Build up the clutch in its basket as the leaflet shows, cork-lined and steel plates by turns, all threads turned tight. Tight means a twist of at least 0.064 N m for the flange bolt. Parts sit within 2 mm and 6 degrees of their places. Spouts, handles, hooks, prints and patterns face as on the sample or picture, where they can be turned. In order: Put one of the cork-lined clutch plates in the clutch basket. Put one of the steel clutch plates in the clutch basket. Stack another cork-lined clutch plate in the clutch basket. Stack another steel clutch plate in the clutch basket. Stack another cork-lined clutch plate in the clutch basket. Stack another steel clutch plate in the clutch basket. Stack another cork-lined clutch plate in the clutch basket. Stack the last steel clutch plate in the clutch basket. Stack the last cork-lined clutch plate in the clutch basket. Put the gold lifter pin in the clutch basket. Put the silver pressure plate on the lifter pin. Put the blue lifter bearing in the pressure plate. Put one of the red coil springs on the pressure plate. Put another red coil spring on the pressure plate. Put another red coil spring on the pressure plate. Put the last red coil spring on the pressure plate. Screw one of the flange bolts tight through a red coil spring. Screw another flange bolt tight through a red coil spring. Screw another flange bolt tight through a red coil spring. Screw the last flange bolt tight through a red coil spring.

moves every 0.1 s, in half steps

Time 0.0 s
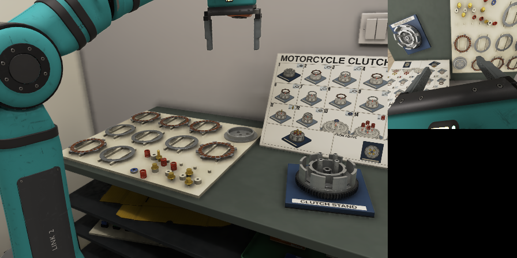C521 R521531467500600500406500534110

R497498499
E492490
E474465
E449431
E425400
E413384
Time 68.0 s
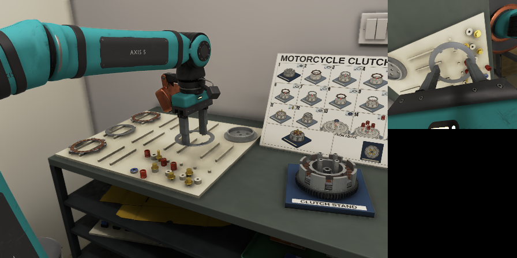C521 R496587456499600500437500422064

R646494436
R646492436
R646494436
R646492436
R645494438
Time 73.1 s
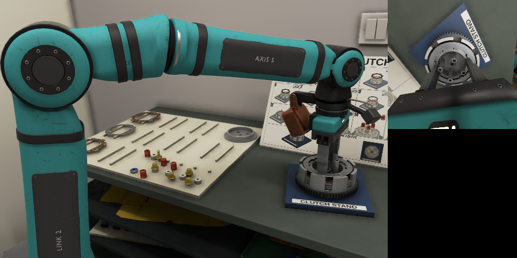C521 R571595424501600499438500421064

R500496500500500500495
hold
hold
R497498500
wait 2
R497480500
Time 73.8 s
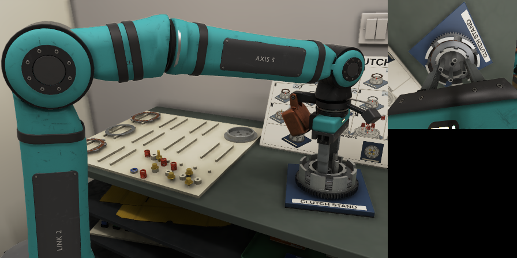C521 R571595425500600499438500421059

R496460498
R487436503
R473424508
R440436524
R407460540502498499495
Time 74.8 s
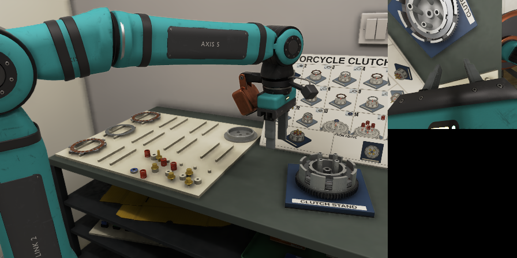C521 R541585438501600499439500421054

R350508565
R349508565501496502500
R349508566
R349508566
R350510564501498502500
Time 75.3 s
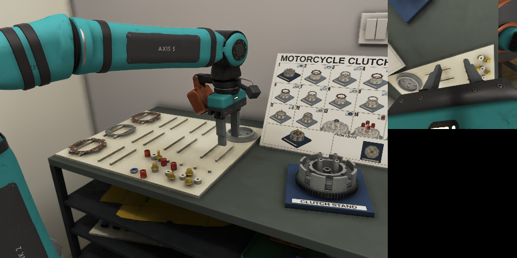C521 R513587451501600499441500420054

R350510563501496502500
R351508565
R350508565501496502500
R350508566
R350508565
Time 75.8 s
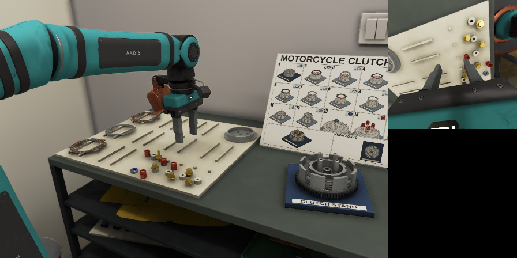C521 R485589463501600499442500418054

R350510565501498502500
R351510566501496502500
R351510566
R350508565
R350508564501496502500
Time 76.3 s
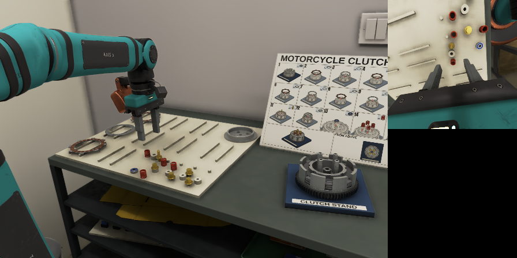C521 R458591476502600499444500417054

R350508564
R349510566
R350510567502498503500
R350510566502498503500
R350510566502496503500
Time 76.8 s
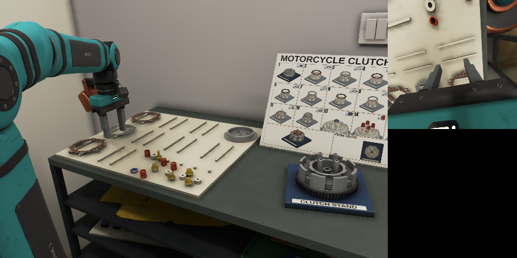C521 R430593488501600500445501416054

R354514565
R365526560
R383538551501498502500
R412542537
R441536526
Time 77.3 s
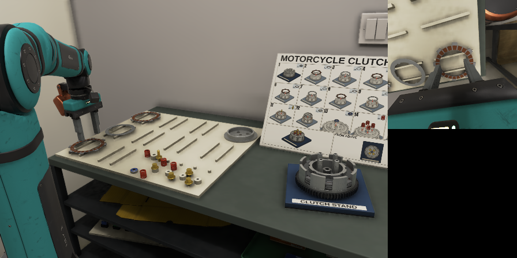C521 R407599498501600500447501416054

R468524513
R485512507
hold
hold
hold
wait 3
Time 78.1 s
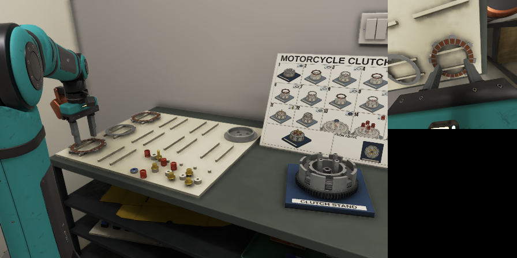C521 R404601500500600500447500415054

R503498498
hold
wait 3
R501504497
R502512496
R502522496
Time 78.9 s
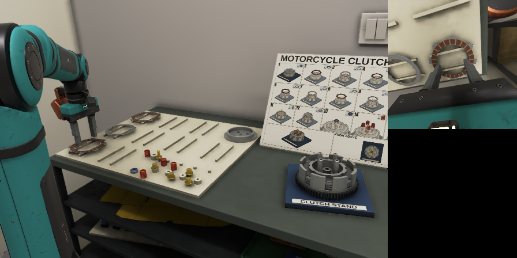C521 R404602500500600500447500415054

R502526496
R501526497
R500522496
hold
R501508497500500500514
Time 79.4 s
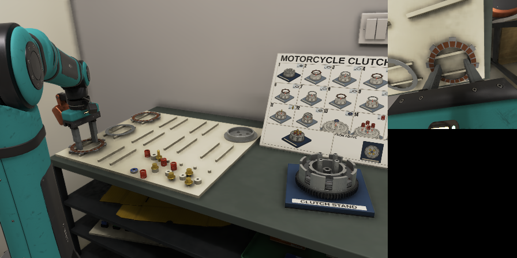C521 R404607499500600500447500415054

hold
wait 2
R501496497
R501484497
R501468497
R499456498
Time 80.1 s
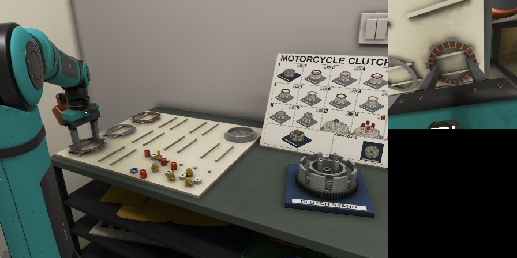C521 R405606499500600500447500415065

R499456498
R501466497
hold
hold
hold
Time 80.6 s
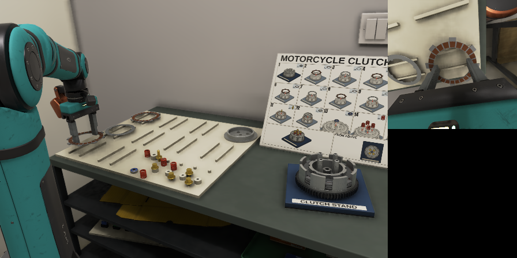C521 R404600499500600500447500415065

hold
R510488494500498500500
R525476487500496500500
R555456475500494500500
R582442461500492500500
R606440451500490500500
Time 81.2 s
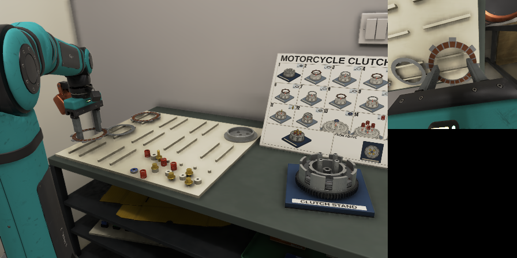C521 R410596497500600500449500414065

R622446443500488500500
R633462439500488500500
R639476436500488500500
R640486434500488500500
R641492434499488498500
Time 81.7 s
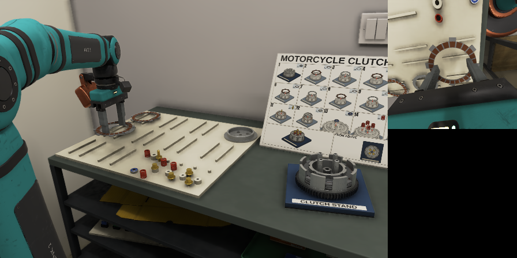C521 R435588486499600500456500410065

R641492432499488498500
R644494434499488498500
R641494433499488498500
R643494433499488498500
R642494434499488498500
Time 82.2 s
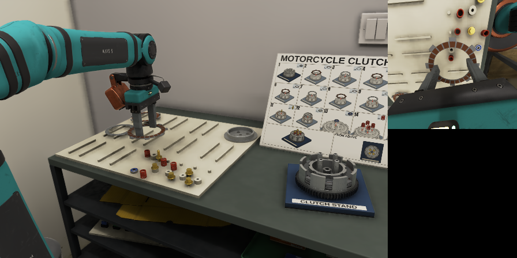C521 R461587474499600500463500407065

R642494435499488498500
R642494435499488498500
R642494433499488498500
R644494433499488498500
R643494434499488498500
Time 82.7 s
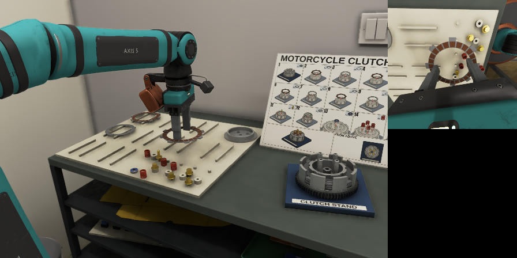C521 R488586462499600500470500405065

R643494435499488496500
R643494435499488496500
R643494433499488496500
R644496434499488498500
R643494435500488498500
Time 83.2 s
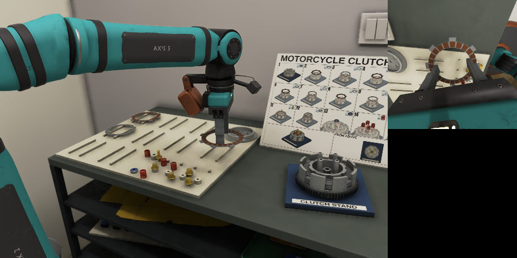C521 R515585450500600501478500402065

R643494433500488498500
R643494433500488498500
R642494434498488498500
R643494434498488498500
R642494435498488498500
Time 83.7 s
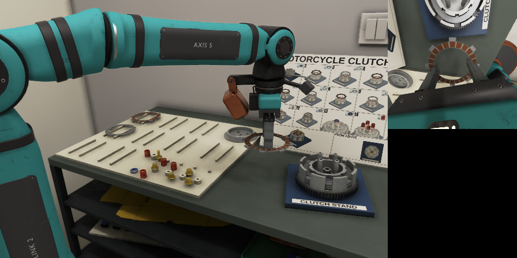C521 R541585438500600500486500401065

R640496435500488498500
R637496436500488498500
R623500444500488498500
R602506452
R570516468
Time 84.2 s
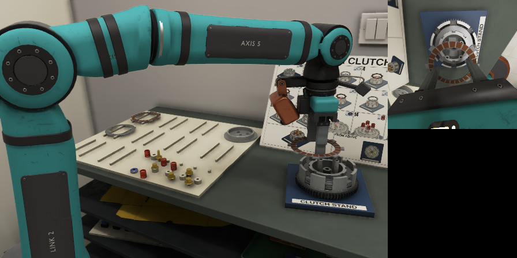C521 R566584427500600501494501400065

R541522479
R517520491
hold
hold
R498498498500498500500
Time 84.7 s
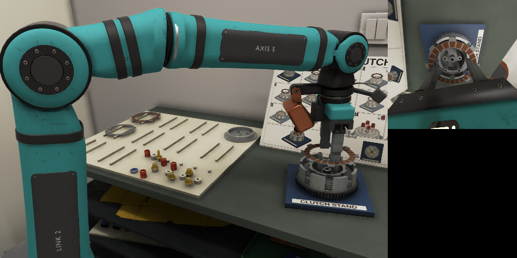C521 R571588425500600500494500400065

hold
hold
hold
R498498500
R498502500
R498504500
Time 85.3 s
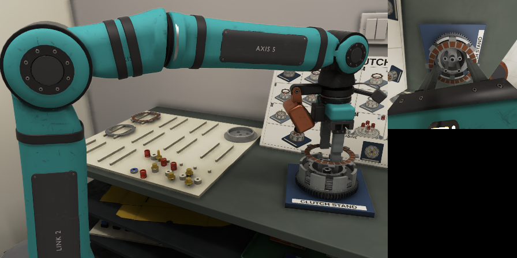C521 R571588425500600500495500400065

R498508498
R496510498
R496512498
R496512500
R498512500
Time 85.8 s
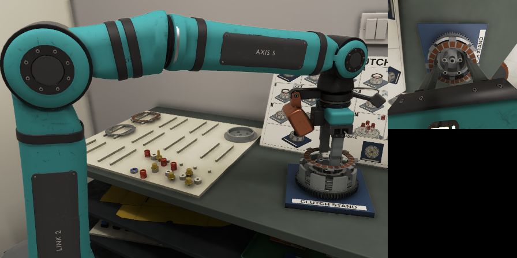C521 R571591425500600500495500400065

R498512500
R498512498
R498512498
R498512498
R498512498
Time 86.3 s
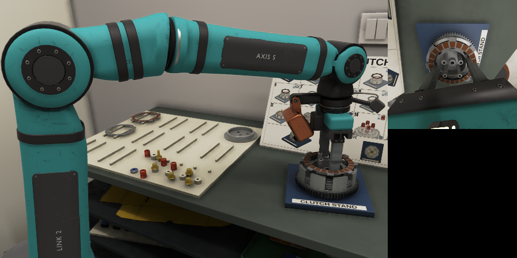C521 R571593425500600500495500400065

R498510498
R498510498
hold
hold
hold
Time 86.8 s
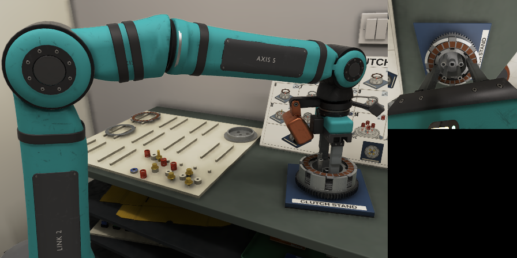C521 R571595424500600500495500400065

R498498500500500500493
hold
hold
hold
hold
R498498498
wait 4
R494496500
hold
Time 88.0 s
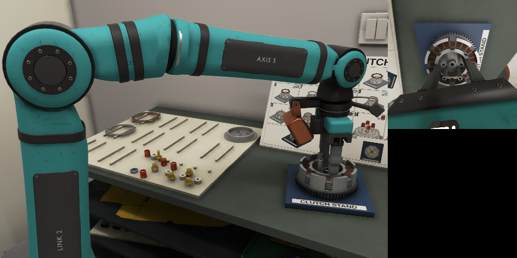C521 R571595425500600500495500400058

hold
hold
hold
R498480498
R496462498
R490436504
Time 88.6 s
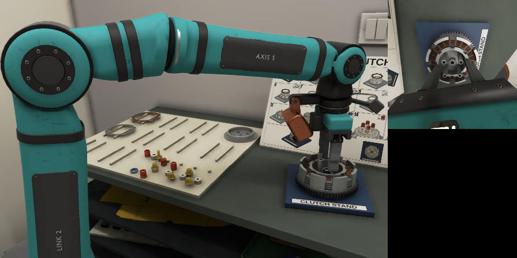C521 R571593425500600500495500400058

R477424513500502500500
R448436535500504500500
R417460556500506500491
R392484576500508500500
R377498586500508500500
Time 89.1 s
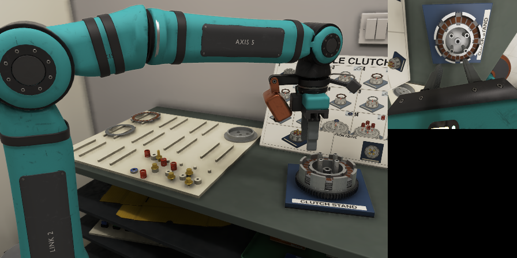C521 R559584433500600500492500400049

R372504590500508500500
R369508592502508500500
R368508593502508500500
R367508595502510500500
R366508595502510500500
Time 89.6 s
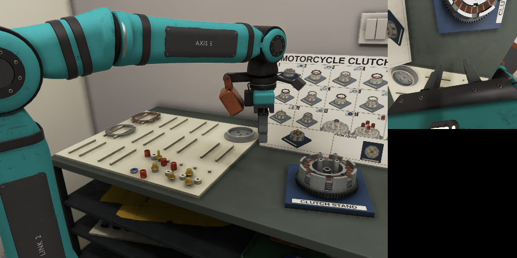C521 R535586451501600500486500401049

R365508594500510502500
R366508593500508502500
R367510594500508502500
R368508594502508502500
R367508594502510500500
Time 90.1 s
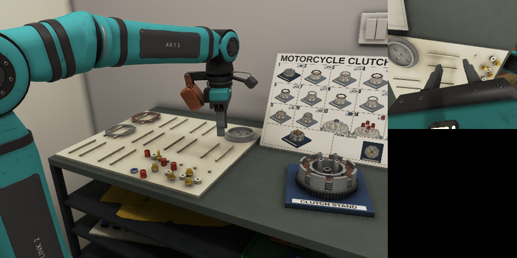C521 R510587469501600499480500402049

R365508593502510502500
R367508595502510502500
R368510595502508502500
R368510595500508502500
R367510595500508502500
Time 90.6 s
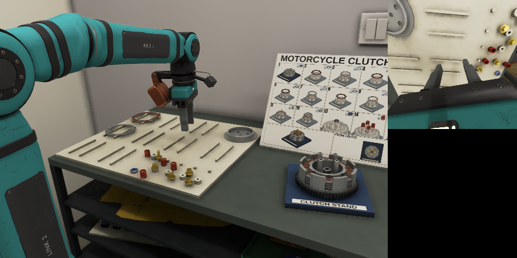C521 R486589487501600500474500403049

R367508594501510502500
R368508594502510501500
R367508594502510501500
R368510596502508501500
R367510597501508502500
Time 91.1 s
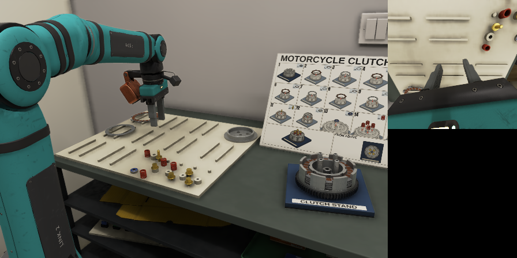C521 R461591505501600500468500405049

R367508596501508502500
R368510596501510502500
R367510593500510500500
R370516592500510500500
R382528584501508502500
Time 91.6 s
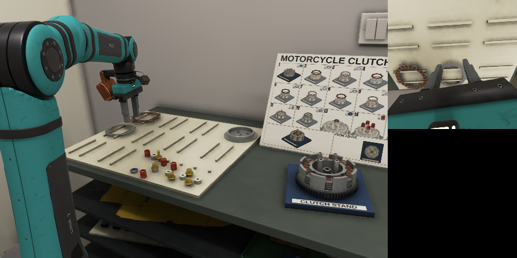C521 R437594522501600499462500407049

R398540573503506501500
R425542555503506501500
R450536536
R473524518
hold
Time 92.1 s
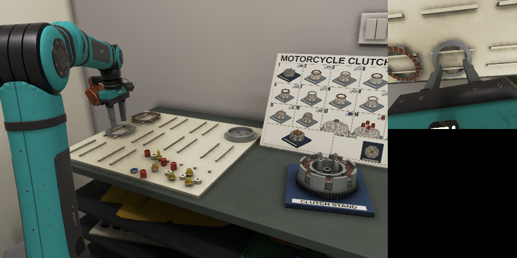C521 R424601531501600500460500408049

R496504502
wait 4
R504498498
R505498498
hold
hold
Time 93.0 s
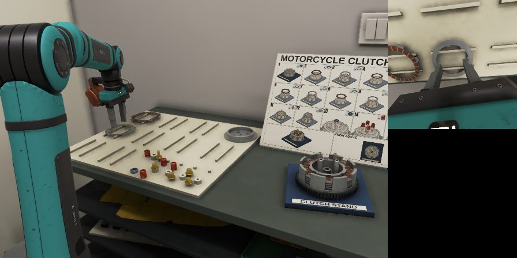C521 R424601532500600500460500408049

R501496497
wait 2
R501504497
R501512497
R501520497
R501526497
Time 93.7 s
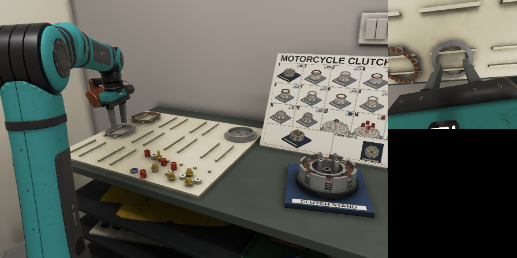C521 R424603532500600500460500409049

R501524497
R501522497
hold
R501506497500500500513
hold
